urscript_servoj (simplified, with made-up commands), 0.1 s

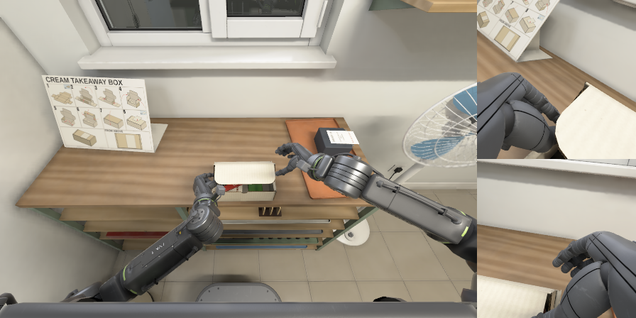R joints 29 59 -47 135 25 -55 91, 459 -121 971, 19 59 -79, 98 -15 13, 61, tips 13 2 105, 18 76 106, 3 77 105, -10 78 102, -22 72 93. L joints 4 24 -49 122 -40 -74 135, 464 76 881, 73 -46 -51, -54 -84 -1, 0, tips 14 -37 103, 13 -51 106, 6 -38 53, -8 -36 47, -18 -35 43. Torso joints 740. Base. Head 0 52. Camera 127 -1 1403, 62 0 -78, 0 -100 0
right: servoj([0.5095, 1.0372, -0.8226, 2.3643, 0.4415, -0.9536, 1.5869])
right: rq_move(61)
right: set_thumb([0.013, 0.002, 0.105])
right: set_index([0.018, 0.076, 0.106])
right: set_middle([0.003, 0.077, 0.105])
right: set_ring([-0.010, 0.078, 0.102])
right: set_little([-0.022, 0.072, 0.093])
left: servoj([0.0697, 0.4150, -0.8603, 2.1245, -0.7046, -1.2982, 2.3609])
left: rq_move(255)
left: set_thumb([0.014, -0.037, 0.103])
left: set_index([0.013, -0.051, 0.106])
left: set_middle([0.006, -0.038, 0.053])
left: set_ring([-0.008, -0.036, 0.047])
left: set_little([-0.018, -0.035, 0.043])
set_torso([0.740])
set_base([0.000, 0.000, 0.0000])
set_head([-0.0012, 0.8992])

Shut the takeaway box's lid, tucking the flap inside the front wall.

right: servoj([0.6356, 0.9018, -0.9254, 2.3465, 0.4477, -1.0808, 1.4069])
right: rq_move(97)
right: set_thumb([0.013, 0.008, 0.105])
right: set_index([0.018, 0.070, 0.105])
right: set_middle([0.003, 0.070, 0.105])
right: set_ring([-0.010, 0.070, 0.102])
right: set_little([-0.023, 0.071, 0.091])
left: servoj([0.0707, 0.4158, -0.8612, 2.1234, -0.6968, -1.2945, 2.3587])
left: set_thumb([0.015, -0.050, 0.097])
left: set_index([0.016, -0.035, 0.100])
left: set_ring([-0.008, -0.035, 0.048])
set_base([0.000, 0.000, -0.0001])
